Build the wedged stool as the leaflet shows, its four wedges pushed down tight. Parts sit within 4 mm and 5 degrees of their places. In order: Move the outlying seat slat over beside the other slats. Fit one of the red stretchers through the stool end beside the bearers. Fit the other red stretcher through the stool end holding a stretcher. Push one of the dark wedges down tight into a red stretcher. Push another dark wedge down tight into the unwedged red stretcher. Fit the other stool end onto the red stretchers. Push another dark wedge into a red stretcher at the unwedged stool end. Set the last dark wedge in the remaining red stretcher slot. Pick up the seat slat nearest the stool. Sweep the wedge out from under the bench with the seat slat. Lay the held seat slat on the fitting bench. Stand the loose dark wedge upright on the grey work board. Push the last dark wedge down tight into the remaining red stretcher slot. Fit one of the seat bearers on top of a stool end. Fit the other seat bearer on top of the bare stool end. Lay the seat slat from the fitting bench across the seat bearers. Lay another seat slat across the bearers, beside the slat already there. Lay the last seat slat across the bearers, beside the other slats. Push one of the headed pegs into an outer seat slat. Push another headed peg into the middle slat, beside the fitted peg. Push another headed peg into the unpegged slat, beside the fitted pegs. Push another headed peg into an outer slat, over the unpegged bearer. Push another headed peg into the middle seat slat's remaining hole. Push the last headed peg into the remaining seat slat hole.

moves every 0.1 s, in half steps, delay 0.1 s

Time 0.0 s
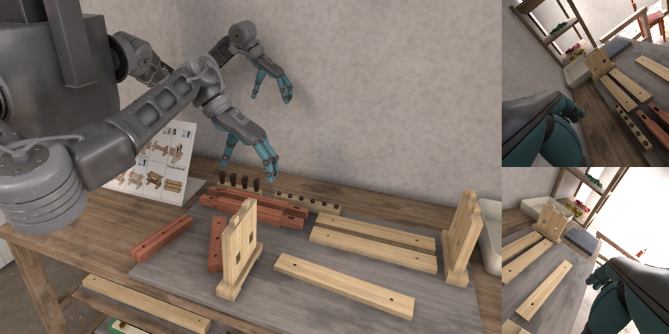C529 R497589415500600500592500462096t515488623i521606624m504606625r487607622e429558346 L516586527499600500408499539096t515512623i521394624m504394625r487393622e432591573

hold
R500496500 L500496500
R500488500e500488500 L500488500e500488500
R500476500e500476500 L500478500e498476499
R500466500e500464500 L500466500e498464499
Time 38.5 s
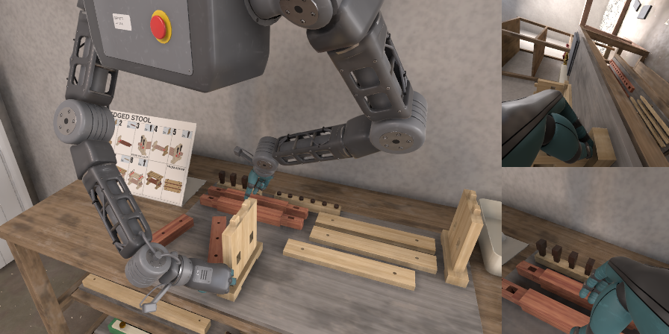C529 R497649481463593499533515593042t515518624i524575625m506575625r490541566e571559407 L483663396525577558404512526000t511461625i517451625m507456568r490459560e405571433

Lt504496499i500501500m500500505r500501505
Lt504485495i502511496m500500501r500500501
R502500501 Lt504487496i501509497m500500497r500500497
Lt503496499i500501500m500500497r500500497
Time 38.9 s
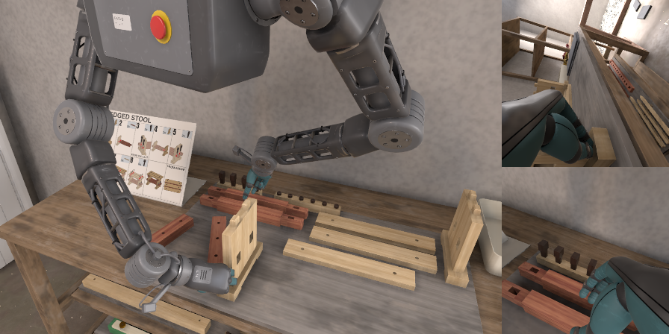C529 R497649481463593499534515593042t515518624i524575625m506575625r490541566e571559407 L483663396525577558404512526000t511459625i517451625m507456571r490459563e405571433

Lt504498500i500498501m500500501r500500501
R502500501 Lm500500503r500500503
Lt504494499i501502500m500500504r500500503
Lt504485495i502511496m500500499r500500499
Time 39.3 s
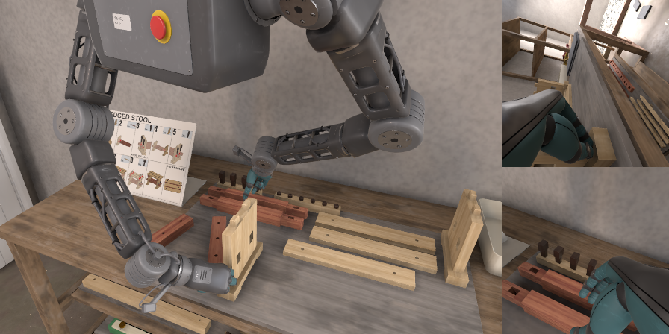C529 R497649481463593499534515593042t515518624i524575625m506575625r490541566e571559407 L483663396525577558404512526000t512460625i517450625m507456572r490460564e405571433

Lt504486495m500500497r500500497
Lt504498499i500499500
R500510500 Lt504499500m500500501r500500501
R501528498 Lt504498500m500500503r500500503
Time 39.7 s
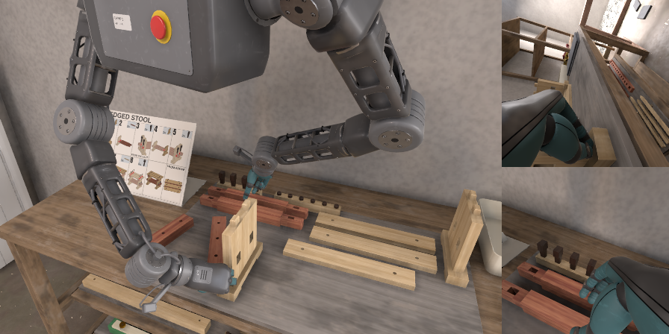C529 R498650481463593499534515593042t515518624i524575625m506575625r490541566e571559407 L483663397525577558404512526000t511461625i517451625m507456570r490460562e405571433

R501540498 Lm500500504
R501540498 Lr500500502
R502536501502500501500 Lr500500502
R501534498e484510503
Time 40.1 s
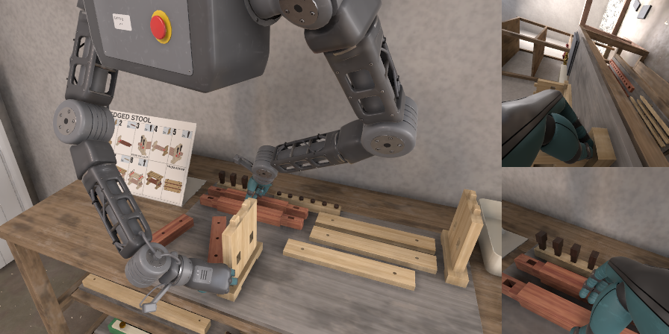C529 R498658481463593499533514593042t515518624i524575625m506575625r490541566e567563407 L483663397525577558404511526000t511461625i517451625m507457573r490460565e405571433

R501530498t500504500i500495500m500495500
R501530498m500496501
R498534493t500504500i500495500m500498501
Rt500504500i500495500m500499502
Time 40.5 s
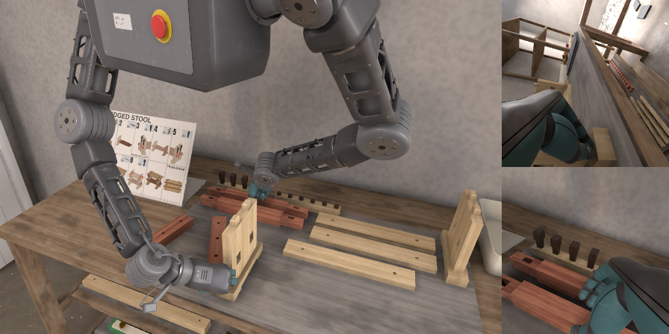C529 R498660483463593503534511594032t515521624i524571625m507566623r490541566e565564407 L483663397525577558404511526000t511461625i517452625m507456573r490460566e405571433

Rt500504500i500495500m499500503
Rt500499500i500495500
Ri500495500m499508504
Ri500495500
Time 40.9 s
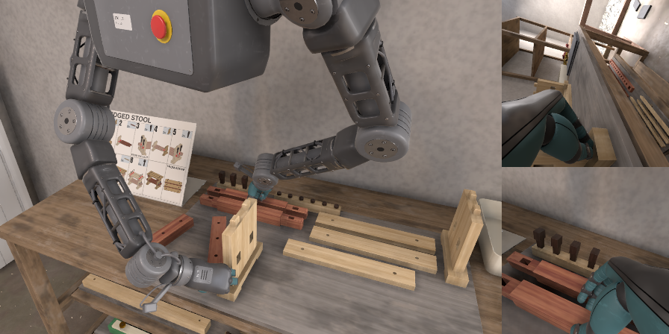C529 R498660482463593502534511594027t515519625i524565625m506557621r490541566e565564406 L483663396525577558404511526000t511461625i517452625m507456573r490460566e405571433

Ri500495500m500511504
Ri500495500
Ri500495500
R502524494i500494500
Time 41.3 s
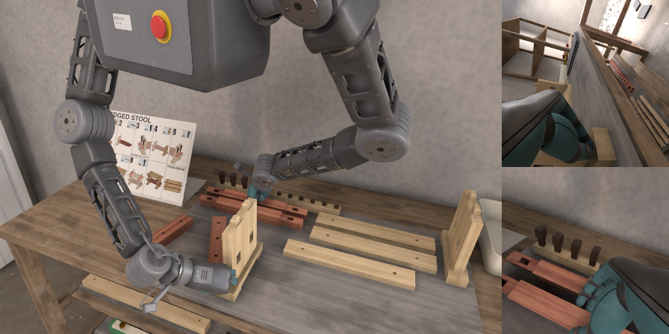C529 R497661481463593502534512593025t515517625i524558626m506556620r490541566e565564406 L483663396525577558404511526000t511461625i517452625m507456573r490460566e405571433

R502518494i500494500
R502506494t500505500i500499500m500509505
R503492497t500511499i499497498m500506504r500500499
R503478499t500510499r500500497
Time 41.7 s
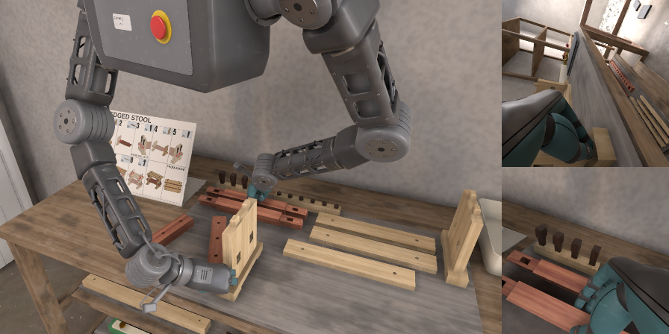C529 R498660481463593501534513593022t515522624i524555626m506562624r490541566e566564406 L483663397525577558404512526000t511461625i517452625m507456573r490460566e405571433

R502462501t500510498i499495498m500498500 Lm500500501
R497446501t500508498i499495499m500496499r500500497e528476506
R500444500r500500497e530474507
R500454500t500500502i501500502m500498502r500500503
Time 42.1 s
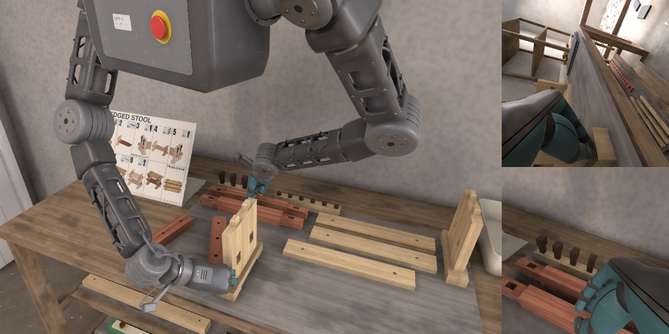C529 R498650481463593500534514593007t515533622i523550624m506559623r490541562e571560407 L483663397525577558404512526000t511461625i517452625m507457574r490460566e405571433

R500470500t500499502i501501502m500498502
Rt500501502i501500501m500498501
Rt500505500m500495500r500500501
Rt500506500m500495500
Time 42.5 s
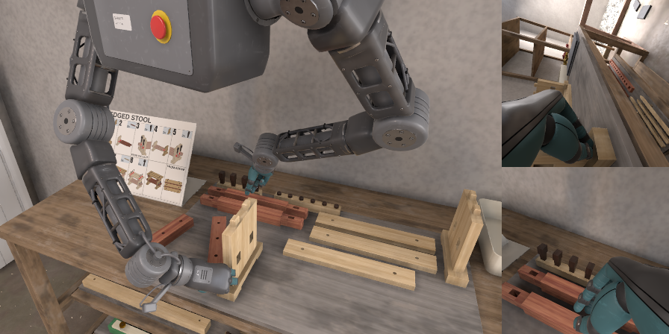C529 R498646481463593499534514593005t515533625i524550626m506557625r490541566e573558407 L483663397525577558404511526000t511461625i517451625m507457574r490460566e405571433

R500500500t500506500m500495500 L500500500500500500500
Rt500505500m500496500
Rt500505500m500497500
Rt500503500m500499500
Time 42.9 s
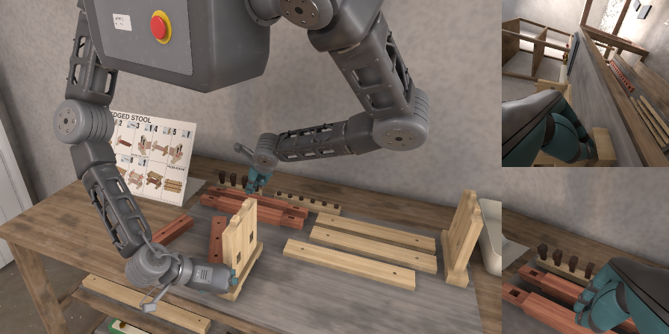C529 R498646481462593499533514593000t515539625i524550626m506551626r490540566e573558407 L483663396525577558404512526000t512461625i517451625m507457574r490460566e405571433

Rt500507497i499497498m500496498r500500499
Rt501513495i498494497m499493496r500500497
Rt501515494i498493497m499493496
Rt500505499i499497500m500498499r500500497
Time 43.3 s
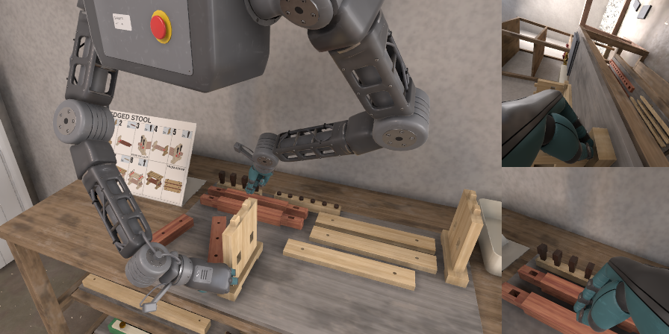C529 R498646481462593499533514593000t515542624i524550625m506549624r490541564e573558407 L483663397525577558404511526000t512461625i517451625m507457574r490460566e405571433

Rt500502500i500498500m500499500r500500497
hold
Ri499498499r500501498 Lt503497499
Ri499500500m500499500 Li500498501
